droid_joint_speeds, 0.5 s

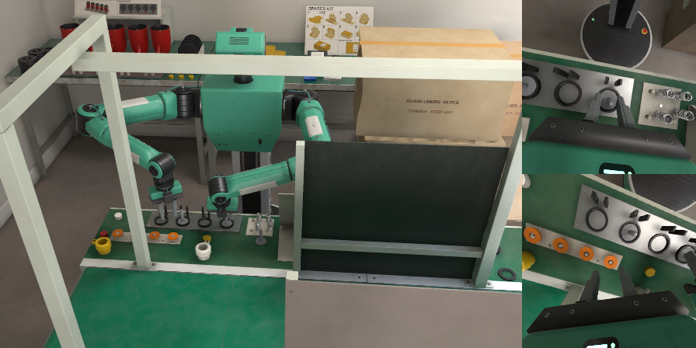R joints 103 47 -107 111 -85 80 -149, 547 -223 115, 1 0 -100, -50 87 -1, 35. L joints 91 13 -103 92 -65 83 -105, 469 -29 52, -42 0 -91, -1 100 1, 28. Torso joints 484. Base. Camera 1988 273 1293, -82 -9 -56, -10 100 -2

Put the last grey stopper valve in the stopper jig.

[0.00, 0.00, 0.00, 0.00, 0.00, 0.00, 0.00, 0.68, 0.10, 0.04, 0.04, 0.06, 0.09, 0.05, 0.02, 0.74, 0.000, 0.000, 0.000, 0.000]
